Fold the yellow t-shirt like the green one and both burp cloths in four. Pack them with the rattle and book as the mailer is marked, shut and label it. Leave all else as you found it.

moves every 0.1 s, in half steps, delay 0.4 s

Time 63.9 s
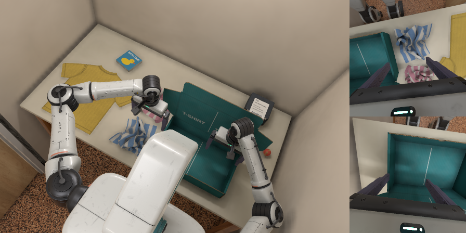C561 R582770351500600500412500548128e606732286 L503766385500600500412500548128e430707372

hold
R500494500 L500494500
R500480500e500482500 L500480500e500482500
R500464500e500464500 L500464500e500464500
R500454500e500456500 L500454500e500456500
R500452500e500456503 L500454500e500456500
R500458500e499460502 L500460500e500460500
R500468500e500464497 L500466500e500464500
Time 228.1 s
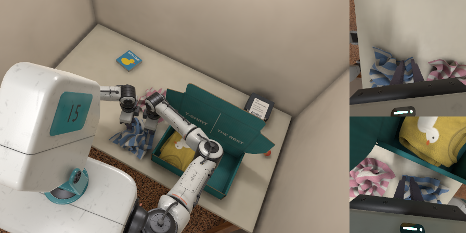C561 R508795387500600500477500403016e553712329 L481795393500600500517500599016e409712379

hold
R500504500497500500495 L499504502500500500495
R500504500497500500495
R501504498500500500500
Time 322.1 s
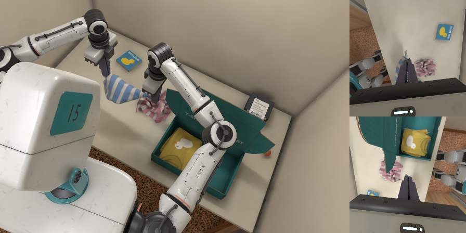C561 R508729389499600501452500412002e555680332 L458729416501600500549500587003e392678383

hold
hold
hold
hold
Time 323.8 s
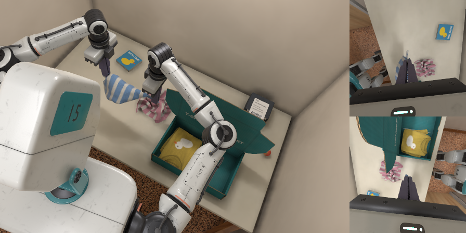C561 R508729389499600501452500412002e555680332 L458729416501600500549500587003e392678383

L489504504502500504508
L496502502
L496502502
hold
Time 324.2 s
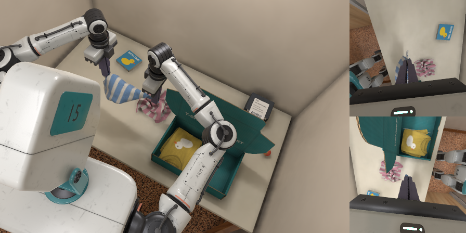C561 R509729388500600500452500412002e555680332 L457729417500600499548500588004e392678383

L496502502
hold
hold
hold
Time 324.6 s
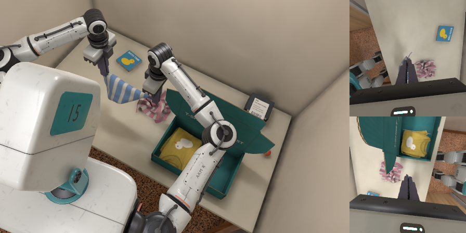C561 R509730388500600500452500412002e555680332 L456730417500600500548500588004e392678382

hold
hold
hold
hold
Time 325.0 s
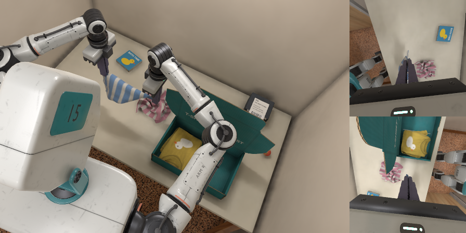C561 R509730388500600500452500412002e555680332 L456730417500600500548500588004e392678382

hold
hold
hold
hold
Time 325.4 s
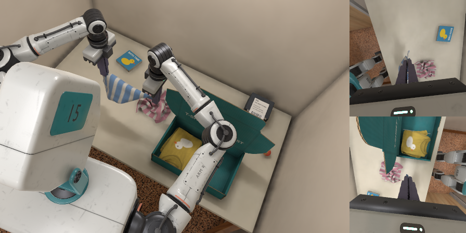C561 R509730388500600500452500412002e555680332 L456730417500600500548500588004e392678382

R496502495 L492500487500500500490
R491506488 L486502472
R484514481 L478504459
R481520476 L474506448
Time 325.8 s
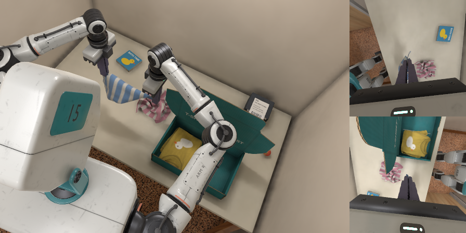C561 R509730388500600500452500412002e555680332 L456730417500600500548500588004e392678382

R482526474 L473510445
R483532473 L475516447
R486542475e512516494 L477530453e464510491
R490548480 L482542464
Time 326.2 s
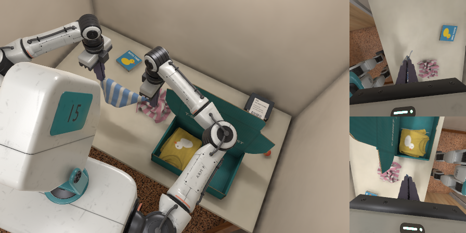C561 R505732385500600500452500412002e556682331 L452731409500600500548500588003e383680382

R494554488 L491550481
R498558496 L501558498
R500558500 L506566509
R500556503 L509570514
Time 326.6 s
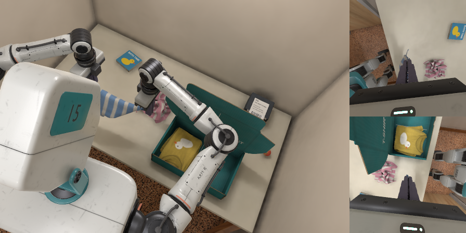C561 R502741379500600500452500412002e558686330 L447737399500600500548500587003e375683380

R504554505 L513568519
R508552509 L515568526
R509550512 L517568530e524524505
R509550512 L518566533e526524505
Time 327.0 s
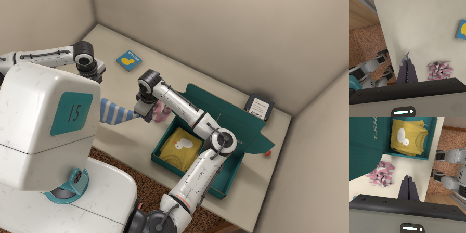C561 R502754379500600500452500412002e558693330 L448751400500600499548501588003e376689380

R509548514 L519564531e523526502
R509546514 L517562530
R511546513 L517560530
R509546512 L517560530
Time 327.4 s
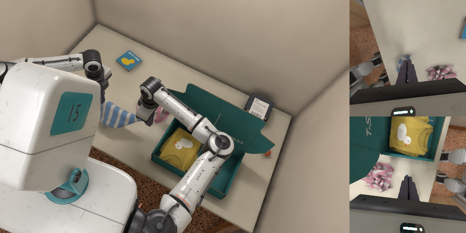C561 R504764381500600500452500412002e558697329 L451765405499600499548501588003e379694381

R509544512e496514499 L517556527
R509542512 L515552526
R507538508 L513546522
R505536506 L513540519
